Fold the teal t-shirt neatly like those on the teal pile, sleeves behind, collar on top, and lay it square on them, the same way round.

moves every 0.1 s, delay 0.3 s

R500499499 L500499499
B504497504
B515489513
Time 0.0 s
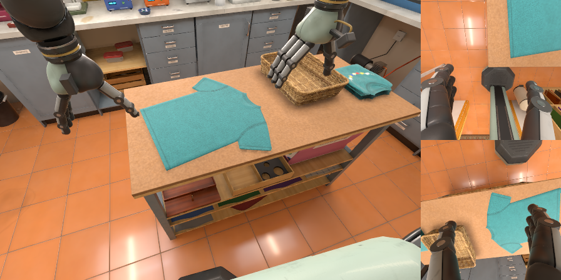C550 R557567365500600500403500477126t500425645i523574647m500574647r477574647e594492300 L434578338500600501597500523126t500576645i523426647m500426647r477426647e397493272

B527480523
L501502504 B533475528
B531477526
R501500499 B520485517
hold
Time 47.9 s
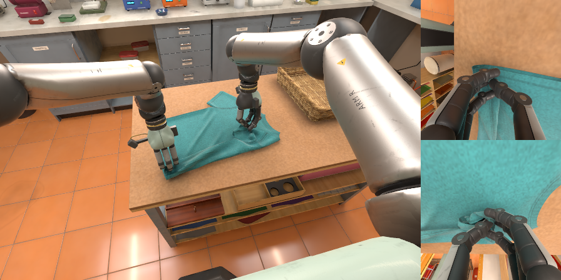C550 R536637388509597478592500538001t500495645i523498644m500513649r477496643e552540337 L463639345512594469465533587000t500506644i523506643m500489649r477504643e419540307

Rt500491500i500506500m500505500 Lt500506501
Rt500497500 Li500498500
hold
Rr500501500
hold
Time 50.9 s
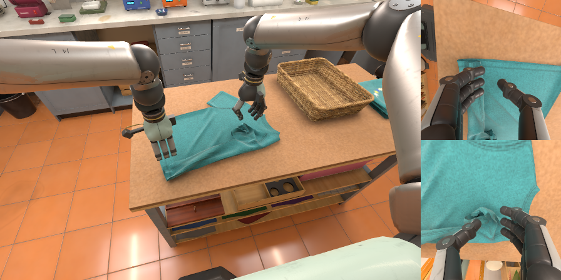C550 R534626391500600500593500537035t500473645i523525647m500525646r477525647e573529332 L460627352500600500463500593023t500521645i523481646m500481646r477481647e411529303

R500499497501512502500t500489500i500510500m500510500r500510500
R500499496501513502500
R500500496501514503500
R499500496501515503500
R500500496502516503500
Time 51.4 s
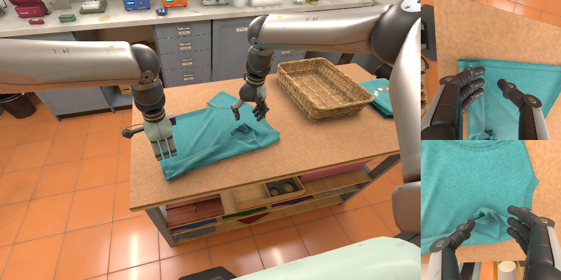C550 R534626390498600501598502520062t500460645i523540647m500540647r477539647e577530332 L460627352500600500463500593023t500521645i523481646m500481646r477481647e411529303

R499499496502517503500
R500499496501517503500
R500499496501518503500
R499500495502518503500
R500500495502518503500
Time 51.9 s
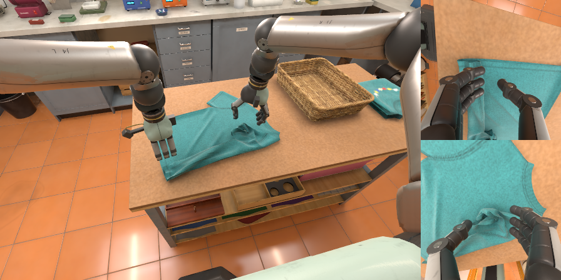C550 R534627389493600505599507491069t500456645i523542647m500542647r477543647e584532330 L460627352500600500463500593023t500521645i523481646m500481646r477481647e411529303

R500499495501518503500
R500499496501518503500
R499500496502518503500
R499500495502518503500
R499500495501517503500
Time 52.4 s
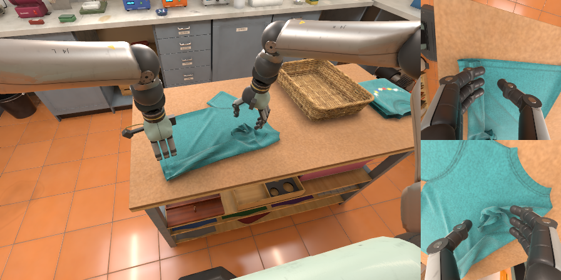C550 R534627387490599511590514458069t500456645i523542647m500542647r477543647e590535328 L460627352500600500463500593023t500521645i523481646m500481646r477481647e411529303

R499499496501517503500
R499499496502517503500
R499499496502516503500e502500499
R500500496501514502500e502500499
R499499496501513502500
